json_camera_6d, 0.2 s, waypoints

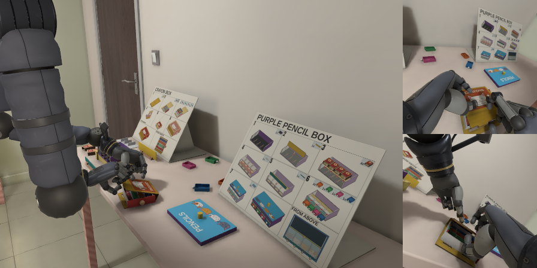R -252 168 978, 60 59 54, 62 -77 15, 17, tips 17 24 106, 17 69 108, 6 43 74, -10 41 64, -22 40 58. L -224 148 1022, 34 81 -48, -90 12 -42, 9, tips 15 -30 125, 15 -65 125, 7 -43 74, -10 -40 66, -21 -39 60. Base. Camera 506, 0 -96 -29
{"right": {"position": [-0.252, 0.168, 0.978], "rotation": [-0.505, -0.250, 0.826, 0.622, -0.769, 0.147], "gripper": 0.017, "thumb": [0.017, 0.024, 0.106], "index": [0.017, 0.069, 0.108], "middle": [0.006, 0.043, 0.074], "ring": [-0.010, 0.041, 0.064], "little": [-0.022, 0.040, 0.058]}, "left": {"position": [-0.224, 0.148, 1.022], "rotation": [0.282, -0.569, -0.772, -0.899, 0.124, -0.420], "gripper": 0.009, "thumb": [0.015, -0.030, 0.125], "index": [0.015, -0.065, 0.125], "middle": [0.007, -0.043, 0.074], "ring": [-0.010, -0.040, 0.066], "little": [-0.021, -0.039, 0.060]}, "base": [0.000, 0.000, 0.000]}

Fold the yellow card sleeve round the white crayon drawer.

{"right": {"position": [-0.261, 0.155, 0.968], "rotation": [-0.505, -0.249, 0.827, 0.621, -0.770, 0.148], "gripper": 0.018, "thumb": [0.017, 0.024, 0.106], "index": [0.018, 0.069, 0.108], "middle": [0.006, 0.043, 0.074], "ring": [-0.010, 0.040, 0.065], "little": [-0.022, 0.040, 0.058]}, "left": {"position": [-0.224, 0.148, 1.022], "rotation": [0.282, -0.569, -0.772, -0.899, 0.125, -0.420], "gripper": 0.009, "thumb": [0.014, -0.030, 0.125], "index": [0.014, -0.064, 0.125], "middle": [0.007, -0.043, 0.074], "ring": [-0.010, -0.040, 0.066], "little": [-0.021, -0.039, 0.060]}, "base": [0.000, 0.000, 0.000]}
